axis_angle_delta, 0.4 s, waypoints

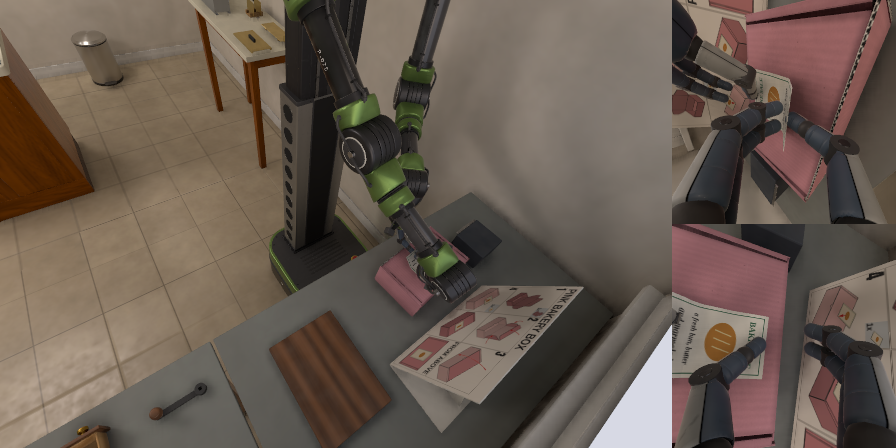R 600 -22 112, 12 66 -75, 90 25 36, 41, tips 0 -29 145, 12 30 147, -12 30 146. L 488 -34 114, 69 8 -72, -71 -8 -70, 3, tips 0 10 144, 12 -10 147, -12 -10 146. Base. Camera 698 -589 887, -43 42 -80, 57 81 11

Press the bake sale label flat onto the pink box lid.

right position: 0.1 0.0 -0.7; rotation: -0.16 -0.96 -0.25 0.6; gripper: 5.0; thumb: 0.0 -1.0 0.2; index: 0.0 -0.1 0.0; middle: 0.0 0.0 0.0
left position: -0.6 -0.1 -0.3; rotation: -0.12 0.99 0.00 15.0; gripper: 2.3; thumb: 0.0 1.3 0.1; index: 0.0 -0.7 0.0; middle: 0.0 -0.7 0.0
base: 0.0 0.0 0.0
